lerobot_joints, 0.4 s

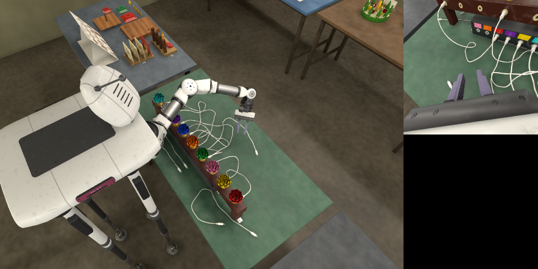R joints -29 102 120 65 24 90 120, 759 -92 946, -55 -46 -70, -63 77 -1, 28. Torso joints 681. Base. Camera 63 -723 2248, 32 47 -82, 81 -58 -2
{"j1.pos": -29.0, "j2.pos": 101.8, "j3.pos": 119.7, "j4.pos": 65.4, "j5.pos": 23.9, "j6.pos": 89.7, "j7.pos": 120.4, "grip.pos": 26, "t1.pos": 680.9, "forward.pos": 0.0, "left.pos": 0.0, "turn_left.pos": 0.0}

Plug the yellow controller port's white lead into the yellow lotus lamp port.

{"j1.pos": -21.4, "j2.pos": 94.1, "j3.pos": 120.5, "j4.pos": 49.8, "j5.pos": 22.2, "j6.pos": 83.9, "j7.pos": 112.9, "grip.pos": 26, "t1.pos": 681.0, "forward.pos": 0.0, "left.pos": 0.0, "turn_left.pos": 0.0}
